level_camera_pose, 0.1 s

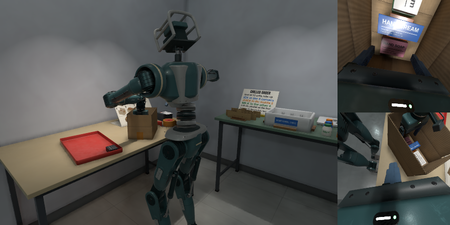R -19 322 1582, -44 74 -51, -88 -23 42, 0. L -214 462 1469, -1 100 0, 100 1 -9, 100. Base. Camera 552, 0 24 97, 100 0 0
R495580646456574449412477542000 L447616617499600500600501491100 B500500500

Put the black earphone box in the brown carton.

L447600617499600500600501492100
